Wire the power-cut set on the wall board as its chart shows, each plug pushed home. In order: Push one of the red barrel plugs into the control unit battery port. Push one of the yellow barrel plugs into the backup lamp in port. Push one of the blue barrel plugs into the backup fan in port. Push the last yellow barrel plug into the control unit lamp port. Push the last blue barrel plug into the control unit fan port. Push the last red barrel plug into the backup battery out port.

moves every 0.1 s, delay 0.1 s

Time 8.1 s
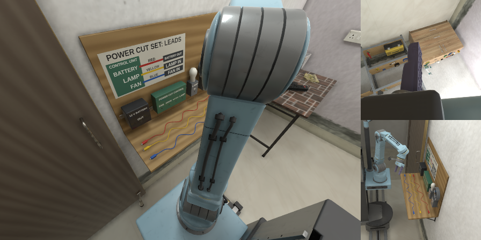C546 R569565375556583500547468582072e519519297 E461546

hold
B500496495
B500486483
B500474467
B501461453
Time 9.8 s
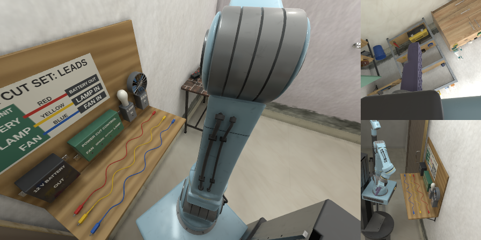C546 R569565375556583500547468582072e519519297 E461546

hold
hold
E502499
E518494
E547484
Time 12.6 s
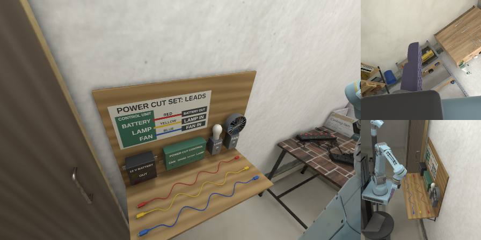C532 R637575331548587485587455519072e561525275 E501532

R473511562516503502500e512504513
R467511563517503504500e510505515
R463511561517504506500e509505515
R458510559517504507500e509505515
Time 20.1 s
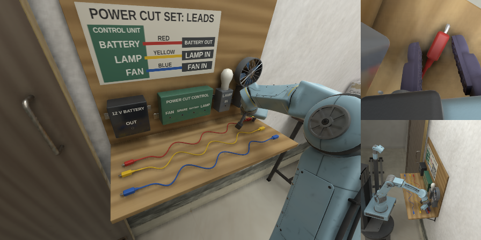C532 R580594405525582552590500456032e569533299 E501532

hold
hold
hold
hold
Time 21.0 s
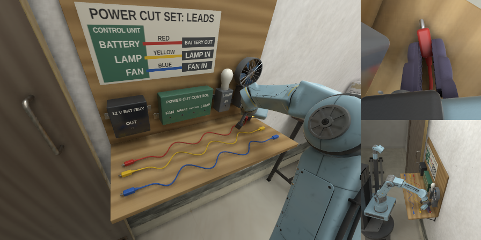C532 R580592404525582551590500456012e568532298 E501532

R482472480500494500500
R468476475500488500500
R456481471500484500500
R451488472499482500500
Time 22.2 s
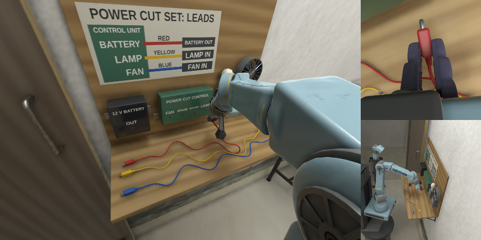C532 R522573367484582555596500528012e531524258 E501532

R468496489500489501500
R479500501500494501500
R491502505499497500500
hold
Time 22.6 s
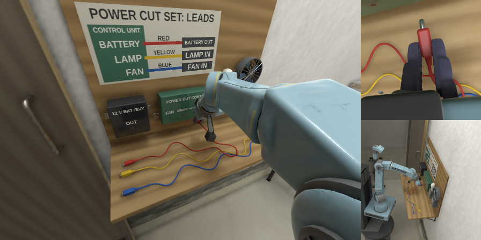C532 R512573365478582552592500539012e531524257 E501532

hold
hold
hold
hold
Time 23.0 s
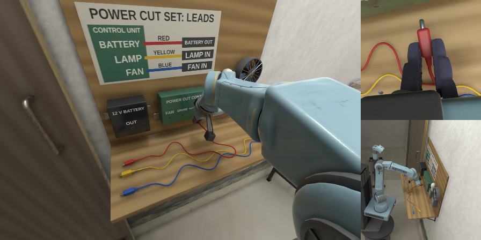C532 R512573365478582552592500539012e532524257 E501532

R500499501
R501498502
R502498504
R502497504
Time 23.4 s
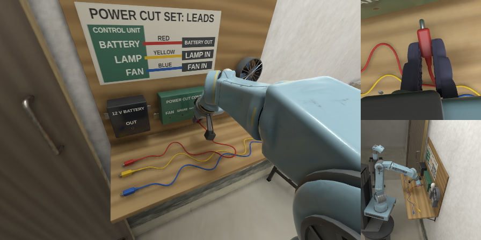C532 R512572366478582552592500539012e532524258 E501532

R502497504
R502497504499500500500
R502497505
R502497505
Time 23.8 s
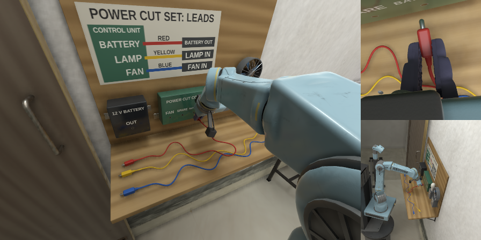C532 R513571368478583552592500539012e534523261 E501532

R500499504
R498500505
R497500505
R498500505
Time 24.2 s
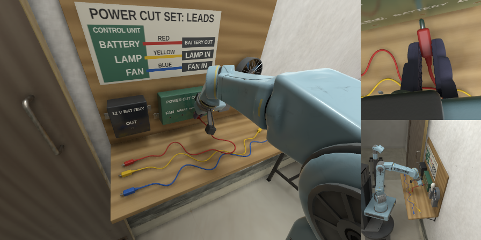C532 R513570370478583552592500539012e537523263 E501532

R498500505
R498500506
R496500506500499500500
R496500507
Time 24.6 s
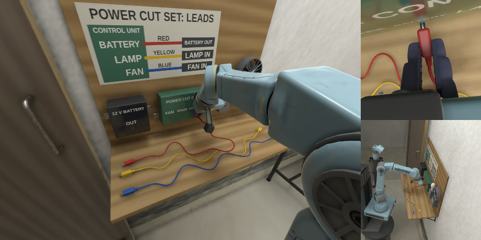C532 R512570372478583551592500539012e539523266 E501532

R495500508
R495500509
R500500500500500500500
R498500500501500500500
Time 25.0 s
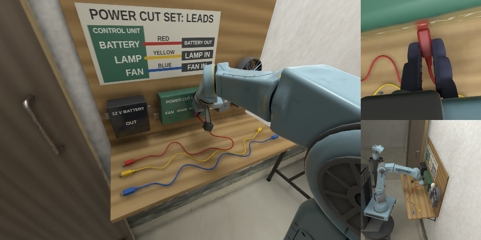C532 R512570373478584550592500539012e541523267 E501532

hold
hold
hold
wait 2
R498500499501498500500
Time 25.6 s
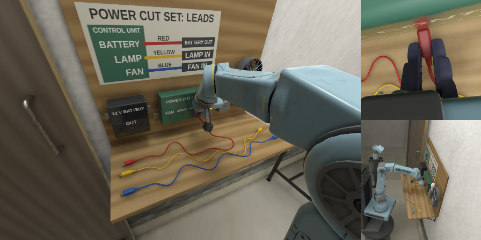C532 R512570373479583551592500538012e541523267 E501532

R498500498
hold
hold
R500500500500500500500
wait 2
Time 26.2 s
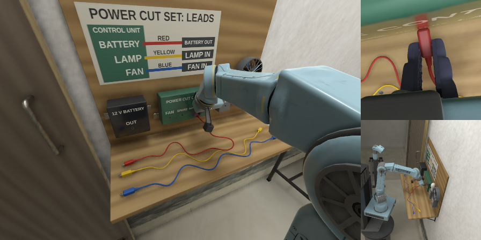C532 R512570373478583552592499539012e540523267 E501532

hold
hold
R500500500500500500514
hold
hold
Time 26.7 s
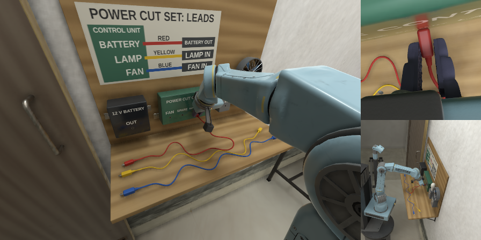C532 R512570373478583552592499539024e540523267 E501532

R500500500
R500495496
R502486487
R511483483499504500500
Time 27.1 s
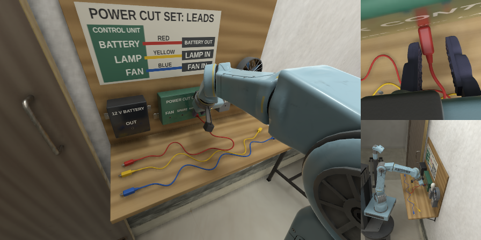C532 R512568370478583552592500539026e537523263 E501532

R526489487498511501500
R540498494496517501500
R546508501495521501500
R549515506495524501500
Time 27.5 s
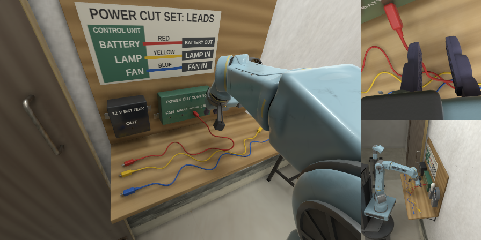C532 R528566367489585551599502517026e533524259 E501532

R551518508495526501500
R550517507495525501500
R551518507494526501500
R549517506494525501500
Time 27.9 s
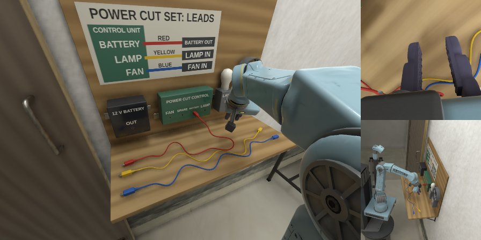C532 R550574371507589545597504478026e540523267 E501532

R550517507494525501500
R548516506495524501500
R544515506495523500500e539506520
R537513504496519500500e533506518
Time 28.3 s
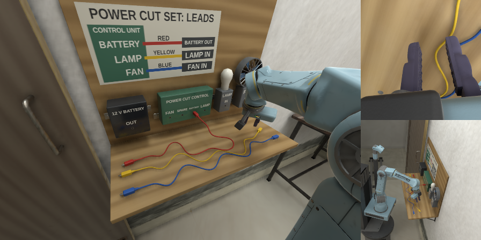C532 R571581374520592532583502444026e557524276 E501532

R528509503497514500500
R516505502498509500500
hold
R501501500
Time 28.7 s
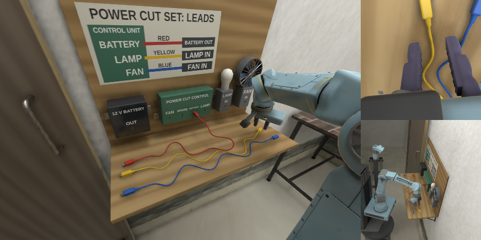C532 R579583375524593526574500432026e563526280 E501532

hold
hold
hold
R505506506504500497500
R509513511508500493500
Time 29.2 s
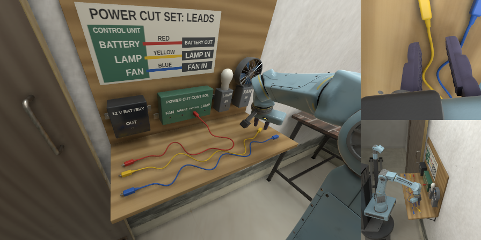C532 R580585376526592529574500432026e563526280 E501532

R511517513508500493500
R510517512506500494500
R508516510
R505512506
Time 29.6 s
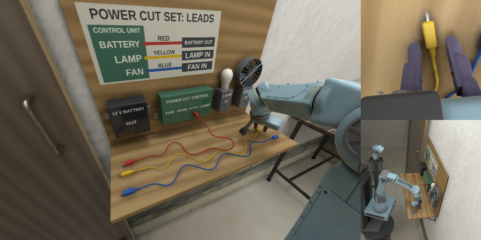C532 R584592381533587536574500432026e566527283 E501532

R503507503501500499500
hold
hold
hold
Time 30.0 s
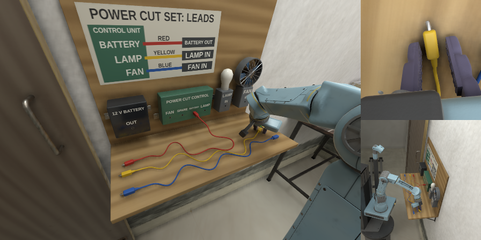C532 R585594382534586537574500432026e566527284 E501532

hold
hold
R501500500
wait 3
R500500500500500500474
hold
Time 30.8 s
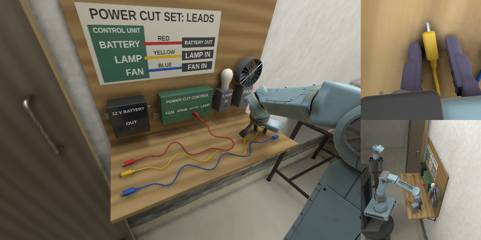C532 R585594382534586537574500432026e566527284 E501532

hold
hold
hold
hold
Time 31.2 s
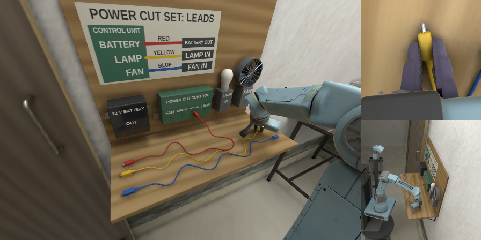C532 R585594382534586537574500432012e566527284 E501532

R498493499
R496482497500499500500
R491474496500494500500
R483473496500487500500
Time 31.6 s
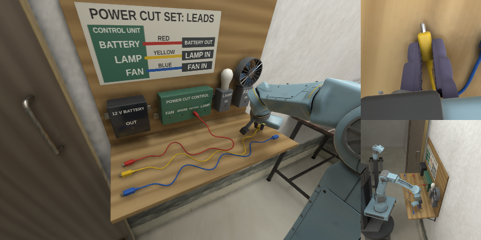C532 R583587381533586538576500435013e563526281 E501532

R477478498500480500500
R475485500500476500500
R475490501500475500500e495498489
R474491501500474500500
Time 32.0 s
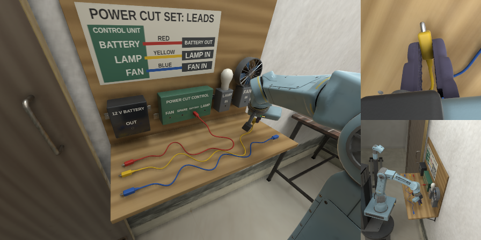C532 R572579380518586547594500465012e559524275 E501532

R475491500500474501500
R474491500500475501500
R474491500500475500500
R474491500500474500500e512501499
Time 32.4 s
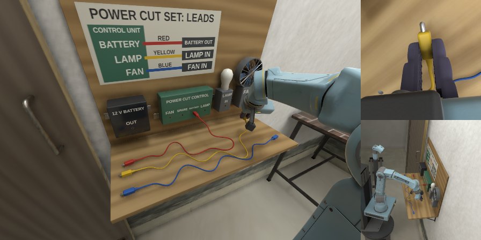C532 R561575380498586550600500503012e558524273 E501532

R476492500500475500500e518503501
R478493500500477500500e520504503
R480495503500482500500e520505507
R485499508500490500500
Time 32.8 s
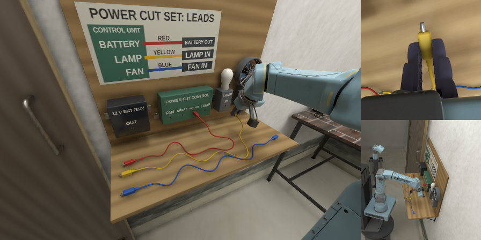C532 R551572380482586547593500536012e566526275 E501532

R490501510500495500500
hold
R500500501
hold
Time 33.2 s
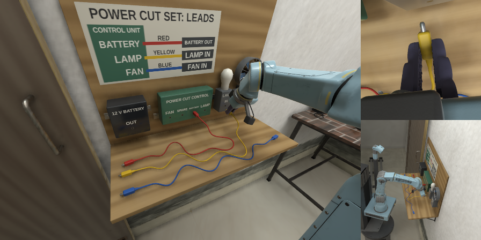C532 R548572383480586546592500540012e569527278 E501532

hold
R501499499497500499500
R502498499494500498500
R501497499493500497500
R501497499494500497500
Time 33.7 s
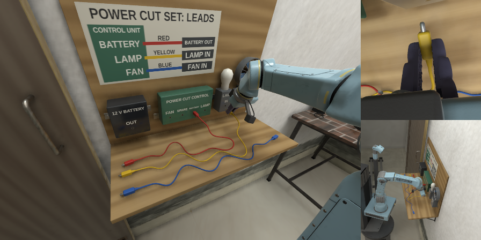C532 R549572382482589541592500540012e569527281 E501532

hold
R500500500499500500500
hold
hold
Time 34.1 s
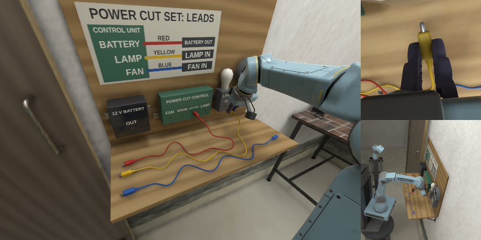C532 R549571382484591537592500540012e570528282 E501532

R501499501
R501499503
R501498504
R501498505
R501498505
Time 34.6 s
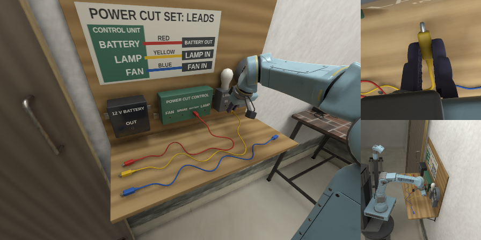C532 R549570384484591537592500540012e571528284 E501532

R501498505
R500498505
R499500505
R498500505
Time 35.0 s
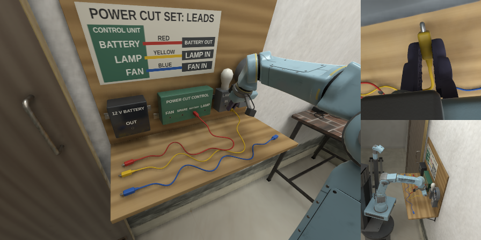C532 R549570386484591537592500540012e572529286 E501532

R498500505
R498500505
R497500506
R497500506
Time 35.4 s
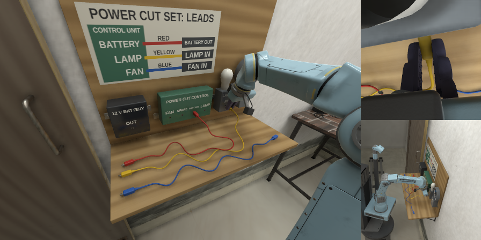C532 R549570388484591537592500539012e572530289 E501532

R496500507
R496500508
R495500509
R496500508
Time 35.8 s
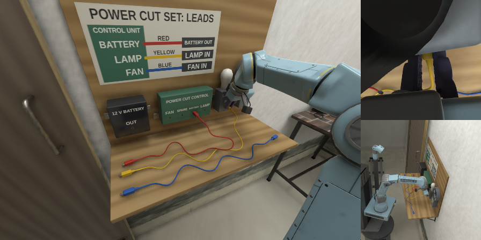C532 R548570390484592536592500539012e572531292 E501532

R499501501500500500500
R499500501
hold
hold
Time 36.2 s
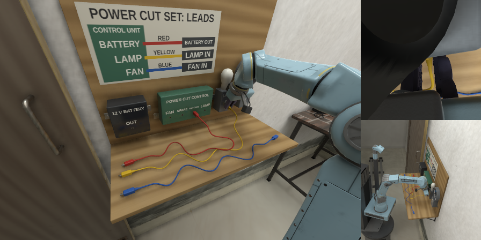C532 R548570389485592536592500539012e572531291 E501532

hold
hold
R499500500501499501500
R499500499
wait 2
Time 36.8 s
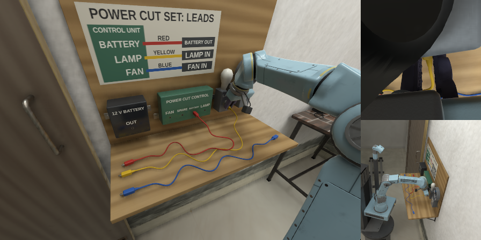C532 R548570389484591537592500539012e572531290 E501532

R499500499500500500514
hold
hold
hold
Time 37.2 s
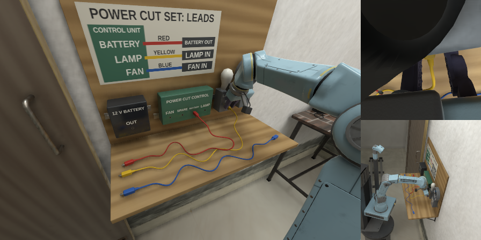C532 R548570389484591537592500539026e572531290 E501532

R501494497
R503483491
R508480485500504500500
R517487482499512500500
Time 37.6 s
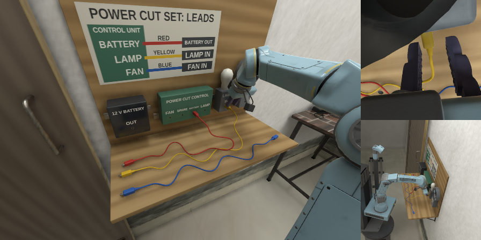C532 R550564385485591537593500537026e570529286 E501532

R523498482499519500500
R525507485499524500500
R526513488499526500500
R526515488499526501500
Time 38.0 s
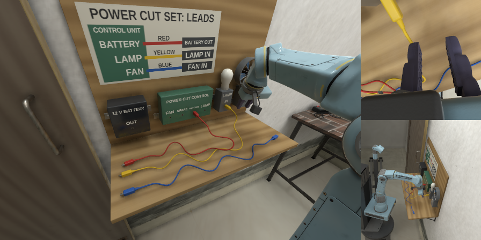C532 R560567379497592539600501504026e561525277 E501532

R526514487499526501500
R525514488499526500500
R526515488499526500500
R526515487498526500500
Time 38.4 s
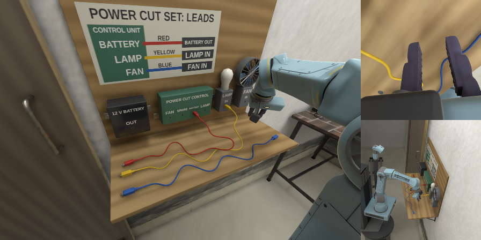C532 R572573374512593536594502465026e556524274 E501532

R526514487498526500500
R525514487499526500500
R524514487499525500500
R522514488499524500500
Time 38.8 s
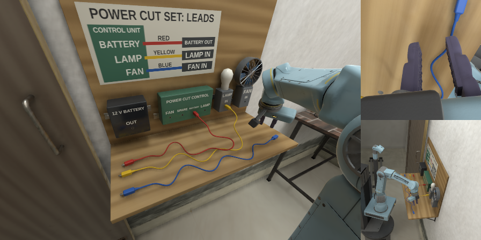C532 R583579368524593527573501432026e556524274 E501532

R518511490499520500500
R513508492499514500500
R508505495499508500500
hold
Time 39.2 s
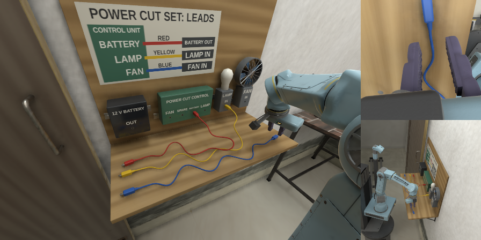C532 R589583365529593520556500417026e558524275 E501532

R500500500500501500500
hold
hold
R505507505502500495500
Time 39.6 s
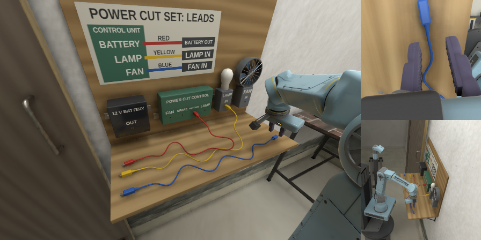C532 R589583365530593520555500416026e558524275 E501532

R509514509505500491500
R511518510506500491500
R511518508505500493500e510502504
R509516507503500496500
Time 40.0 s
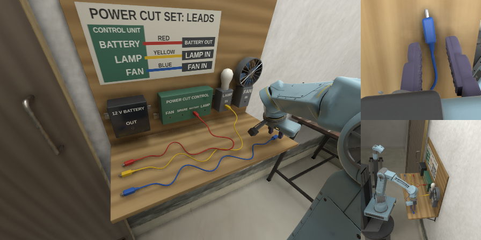C532 R594590369541588526555500416026e561525277 E501532

R506512504
R502507502
hold
hold
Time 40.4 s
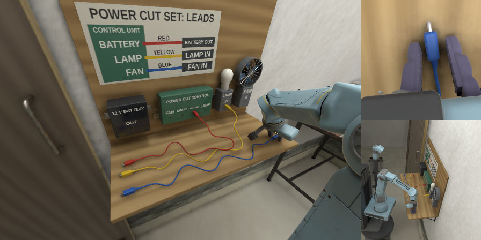C532 R595594370542587527555500416026e563526278 E501532

hold
R500500500500500500474
hold
hold
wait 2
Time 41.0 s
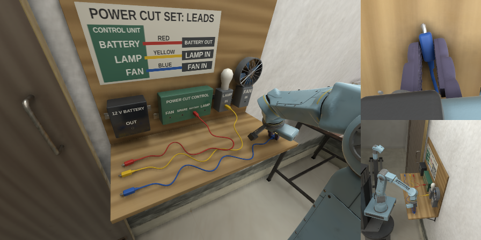C532 R595594370542587527555500416013e563526278 E501532

hold
R499493500
R496481499500499500500
R492474501500494500500
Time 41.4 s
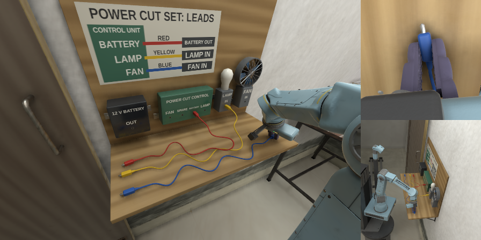C532 R595591370542587527555500416012e561525277 E501532

R489473506500485500500
R489480511500478500500
R490487514500475500500
R489491516500474500500
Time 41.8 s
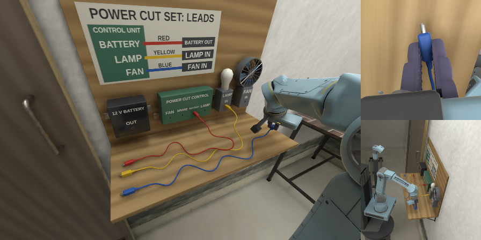C532 R590581373533587537574500433012e559524275 E501532

R489492516500474500500
R489492515500474500500e516503501
R489492515500474500500
R490492515501474500500
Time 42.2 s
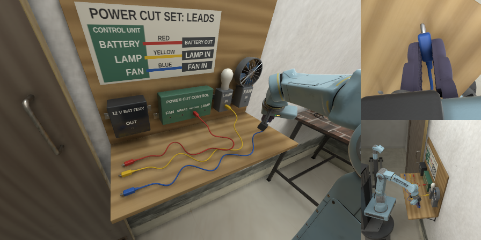C532 R585578380517587546594500466012e565526276 E501532

R488493515500473500500
R489493514500473500500
R488493514500474500500
R489493513500475500500
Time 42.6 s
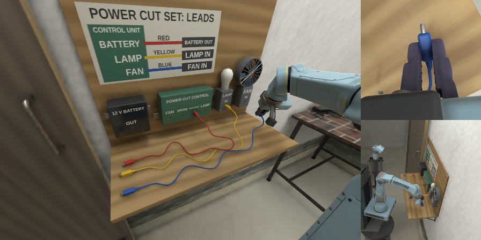C532 R580574386497587549600500507012e577529280 E501532

R490494512500477500500e530514516
R491496513500482501500
R491500515500489501500
R493502513500494500500
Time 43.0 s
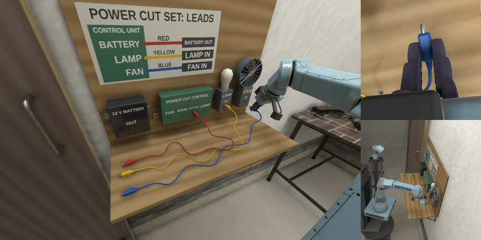C532 R576572392481587546593500537012e587535288 E501532

R497501506
R500500501
hold
hold
